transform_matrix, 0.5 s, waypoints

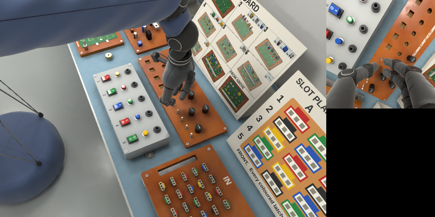R 699 -636 80, 2 6 -100, 92 38 4, 11, tips 0 -17 176, 15 16 178, -15 16 178. Base. Camera 394 -1055 779, 29 48 -83, 85 -52 1
matrix: -0.383 0.924 0.020 0.699 0.923 0.381 0.057 -0.636 0.045 0.040 -0.998 0.080; gripper: 0.011; thumb: 0.000 -0.017 0.176; index: 0.015 0.016 0.178; middle: -0.015 0.016 0.178
base: 0.000 0.000 0.000

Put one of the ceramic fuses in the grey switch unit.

matrix: -0.378 0.925 0.037 0.700 0.924 0.375 0.074 -0.637 0.055 0.063 -0.997 0.067; gripper: 0.012; index: 0.015 0.017 0.178
